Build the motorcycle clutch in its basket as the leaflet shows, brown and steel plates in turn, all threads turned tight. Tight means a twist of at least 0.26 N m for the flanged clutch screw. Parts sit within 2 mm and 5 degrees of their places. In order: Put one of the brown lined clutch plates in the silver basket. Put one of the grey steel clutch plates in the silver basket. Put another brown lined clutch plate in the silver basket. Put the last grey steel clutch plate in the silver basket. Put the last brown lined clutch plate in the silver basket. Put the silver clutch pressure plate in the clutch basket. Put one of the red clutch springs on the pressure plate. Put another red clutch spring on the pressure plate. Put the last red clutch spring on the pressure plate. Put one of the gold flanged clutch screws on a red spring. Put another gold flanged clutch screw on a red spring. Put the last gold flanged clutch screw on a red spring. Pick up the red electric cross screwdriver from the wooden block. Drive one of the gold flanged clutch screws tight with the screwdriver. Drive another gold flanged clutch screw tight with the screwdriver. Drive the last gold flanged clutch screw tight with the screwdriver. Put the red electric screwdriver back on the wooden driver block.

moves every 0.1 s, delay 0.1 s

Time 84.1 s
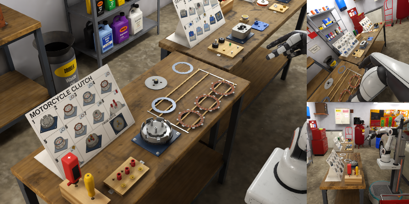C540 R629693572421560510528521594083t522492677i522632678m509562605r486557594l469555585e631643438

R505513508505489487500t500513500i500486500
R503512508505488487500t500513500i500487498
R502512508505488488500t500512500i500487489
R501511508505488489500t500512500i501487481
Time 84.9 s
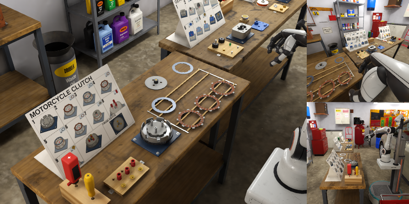C540 R632706578446584495496503600037t522522674i524599657m509562605r486557594l469555585e638639451

R493511507505487490500t502511486i500497500
R492511507505486491500t502511494
R491511507504486491500t499499503i500498499
R489511507505485491500t499501502i501494498m500500497r500500497l501501498
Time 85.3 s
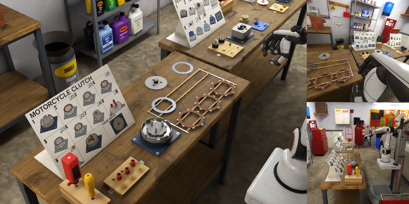C540 R630711581461592492475498597021t524536655i524594657m509562605r486557594l469555585e641638456

R488510507505485492500t500498499i500499500m500500501r500501500l501500500
R487511506505485493500t502506497m500500501r500500501
R486510506505486493500t501503496i500498499m500500501r500500501l501500500
R484510505505486493500t501507497i502492497m500500496r500500496l500501497
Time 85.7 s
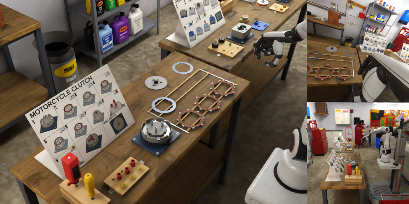C540 R626716584475596491453496588019t523537656i524592656m509561605r486557593l470555584e643637463

R483510505505485493500t500501500i500499500m500501500r500500501l500501500
R482510505505484493500t500501501i499503501m500501502r500500501l500500501
R481510505505484493500
R479513505505485494500
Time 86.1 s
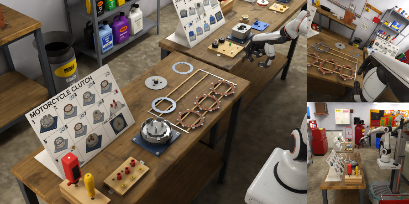C540 R619721587488599493433497574014t524541654i525590656m509562604r486557593l470556584e643638468

R478518506505485495500
R477530508504488496500
R479540510503492497500
R481547510502495498500
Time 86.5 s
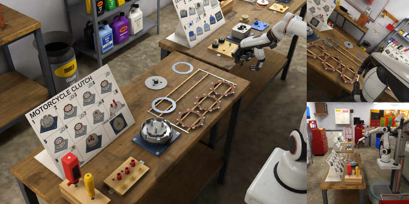C540 R611728589498600498419499559015t524541655i524592656m509562605r486557593l470556584e643638476

R485547509
R489545508
R492542506
R496534503
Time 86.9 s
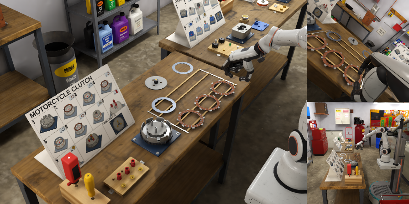C540 R604748594501600499416502554015t524541655i524592656m509562605r486557593l470556584e641641488

R499524500
R501511499
hold
hold
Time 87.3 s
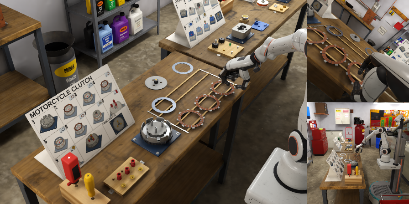C540 R602762595501600499416501554015t524541655i524592656m509562605r486557593l470556584e640642494

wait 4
R500499499
hold
hold
R500509499
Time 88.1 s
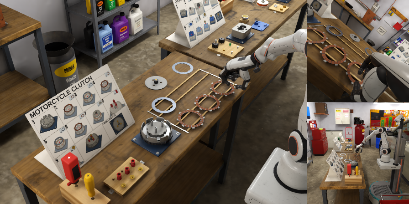C540 R602762595500600500416500554015t524541655i524592656m509562605r486557593l470556584e640642494

R501518499
R501522499
R501518499
R501511499
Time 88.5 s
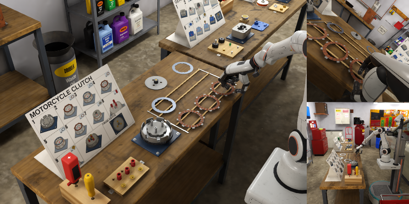C540 R602769595500600500416500554015t524541655i524592656m509562605r486557593l470556584e640643497

hold
Ri500501501
R501501499500501500500i500501502
hold
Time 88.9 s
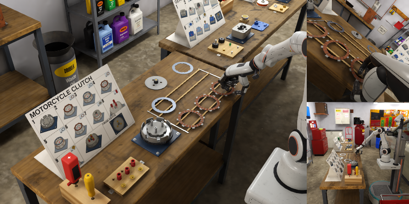C540 R602770595500600500416500554015t524541655i525592655m509562605r486557593l470556584e640644498

Ri499501502
R500501499t500503500i499499501
Rt500505500i500496501
hold
Rt500503500i500496500
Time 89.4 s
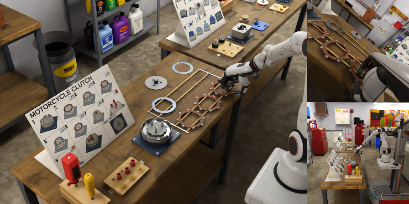C540 R602770595500600500416500555012t524543655i525591656m509562605r486557593l470556584e640644498

R501501499t500502500i500496500
Rt500502500i500496500
Rt500503500i500496501
Rt500503500i500496501
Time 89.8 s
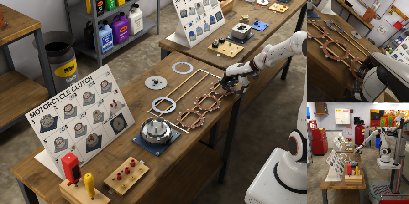C540 R602770595500600500416500555007t524546655i525587656m509562605r486557593l470556584e640644498

Rt500504500i500496501
Rt500499500i500499500
Rt501504497i501495497m500500498r500500499l500500499
Rt501509495i502491495m500499495r500500496l501500496
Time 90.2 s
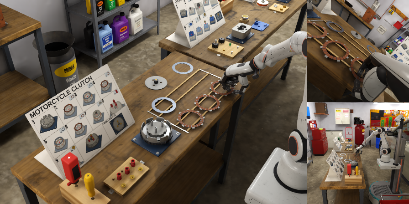C540 R602770595500600500416500555003t524548655i525584657m509562605r486557593l470556584e640644498

Rt501508496i501493497
Rt501510496i501492497m500500495r500500496l501501496
Ri501491496m500500495r500500496l501501496
Rt502511495r500500496
